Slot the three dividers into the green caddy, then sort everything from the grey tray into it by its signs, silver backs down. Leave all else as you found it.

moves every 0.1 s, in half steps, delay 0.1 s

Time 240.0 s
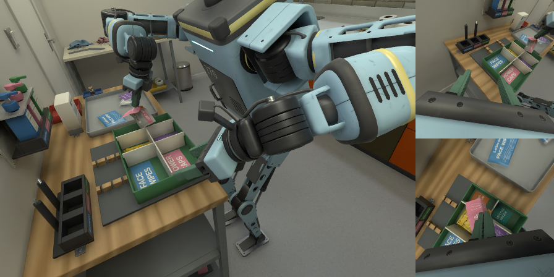C536 R424592434461591511529501596001e406532493 L481579334424557531537499593060e596527332

hold
hold
hold
hold
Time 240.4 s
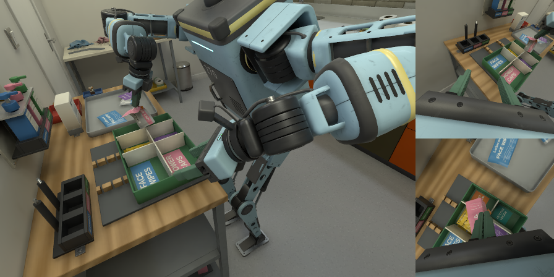C536 R424592434461591511529501596001e406532493 L481579334424557531537499593060e596527332

hold
hold
hold
hold
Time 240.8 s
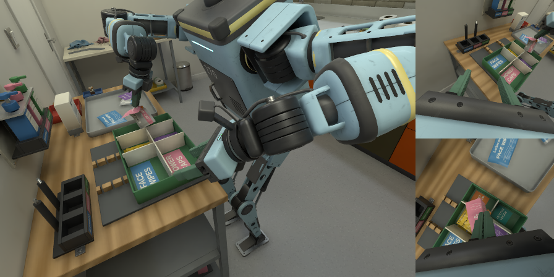C536 R424592434461591511529501596001e406532493 L481579334424557531537499593060e596527332

hold
hold
hold
hold
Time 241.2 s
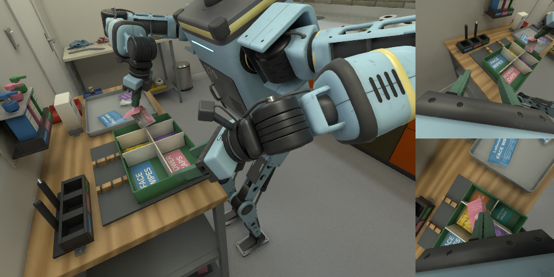C536 R424592434461591511529501596001e406532493 L481579334424557531537499593060e596527332

hold
hold
hold
hold
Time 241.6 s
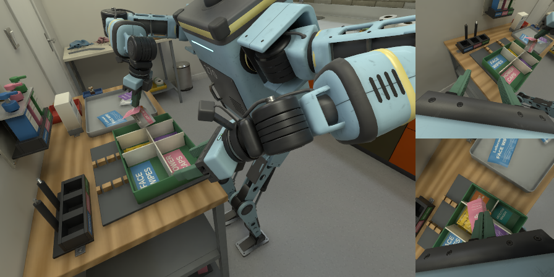C536 R424592434461591511529501596001e406532493 L481579334424557531537499593060e596527332

hold
hold
hold
hold
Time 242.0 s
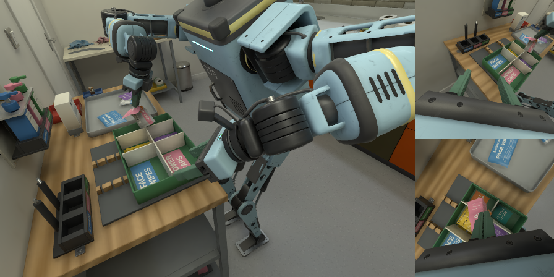C536 R424592434461591511529501596001e406532493 L481579334424557531537499593060e596527332

hold
hold
hold
hold
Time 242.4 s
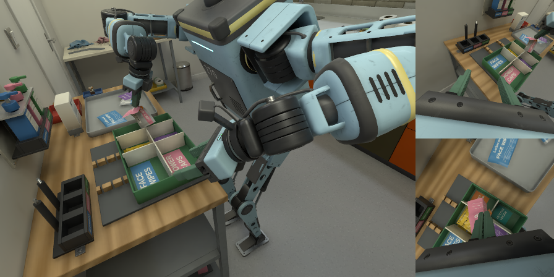C536 R424592434461591511529501596001e406532493 L481579334424557531537499593060e596527332

hold
hold
hold
hold
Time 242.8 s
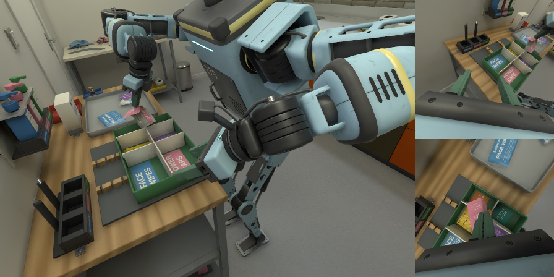C536 R424592434461591511529501596001e406532493 L481579334424557531537499593060e596527332

hold
hold
hold
hold
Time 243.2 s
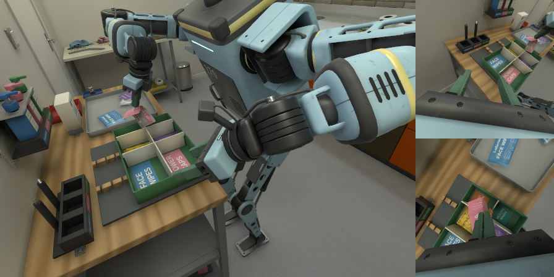C536 R424592434461591511529501596001e406532493 L481579334424557531537499593060e596527332

hold
hold
hold
hold
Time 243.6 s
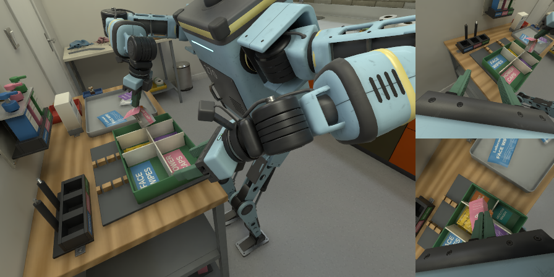C536 R424592434461591511529501596001e406532493 L481579334424557531537499593060e596527332

hold
hold
hold
hold
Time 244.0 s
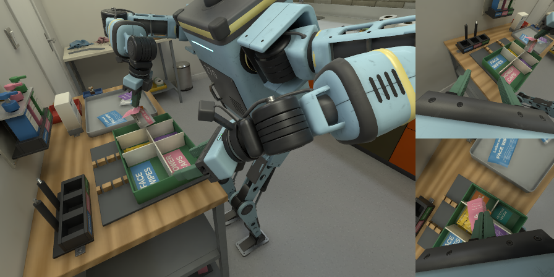C536 R424592434461591511529501596001e406532493 L481579334424557531537499593060e596527332

hold
hold
hold
hold
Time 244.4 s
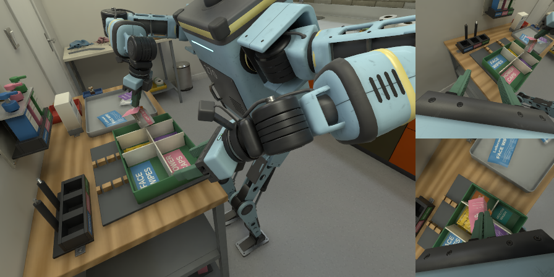C536 R424592434461591511529501596001e406532493 L481579334424557531537499593060e596527332

hold
hold
hold
hold
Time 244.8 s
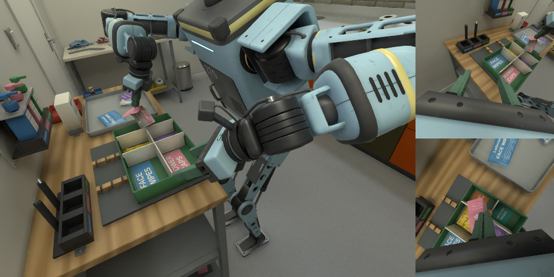C536 R424592434461591511529501596001e406532493 L481579334424557531537499593060e596527332

hold
hold
hold
hold
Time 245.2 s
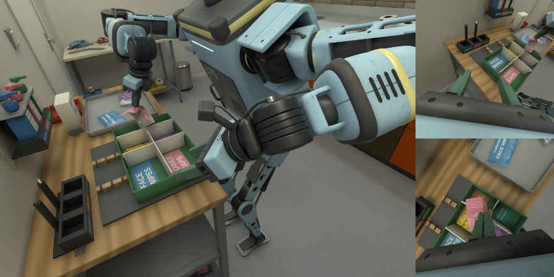C536 R424592434461591511529501596001e406532493 L481579334424557531537499593060e596527332

hold
hold
hold
hold
